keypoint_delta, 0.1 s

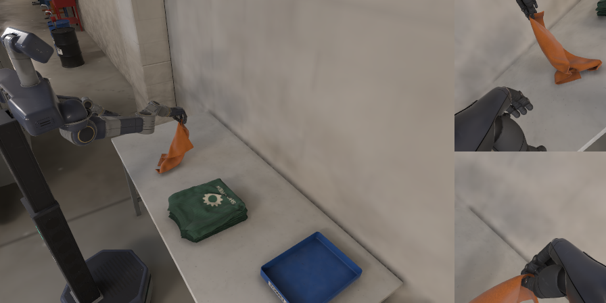R -285 942 1617, 25 94 23, 69 -34 64, 0, tips 15 41 125, 22 52 126, 2 49 125, -13 47 122, -28 49 109. L -694 1007 1630, 7 100 3, -92 7 -39, 63, tips 15 -8 124, 21 -86 125, 4 -86 125, -12 -87 122, -28 -88 109. Base. Camera 1231, 0 59 81, 100 1 0

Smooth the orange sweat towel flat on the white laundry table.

R499499501t505537480i497477489m503490495r500500500l500500500 L500500500504500502496500499t500500500i500499500m500499500r500500500l500500500 B500500500
